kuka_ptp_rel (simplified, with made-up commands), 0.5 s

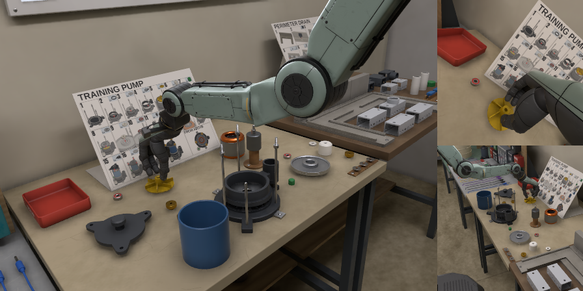R joints -16 24 60 -6 -47 11, 708 185 51, -1 1 -100, 99 14 0, 32, tips 19 31 148, 31 82 150, 8 82 150, -14 48 80. Torso joints 820. Base. Camera -148 509 516, 78 -48 -40, -55 -83 -6

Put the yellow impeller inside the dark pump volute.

PTP_REL {A1 0.03, A2 0.87, A3 -3.78, A4 -0.30, A5 2.86, A6 0.42}
GRIP(31.8)
